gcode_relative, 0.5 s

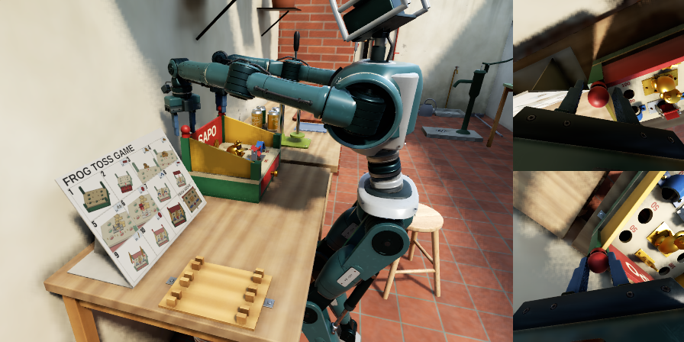R 638 -258 242, 1 1 -100, -82 58 -1, 32. L 626 75 238, 2 -1 -100, -53 -85 0, 50. Base. Camera 44 1018 563, 29 -87 -40, -95 -32 1

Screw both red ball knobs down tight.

T1 G91 G1 X0.0 Y0.0 Z0.0 A0.0 B0.0 C0.0 S0.0
T2 G91 G1 X-3.9 Y0.4 Z3.4 A0.4 B1.0 C0.0 S11.7
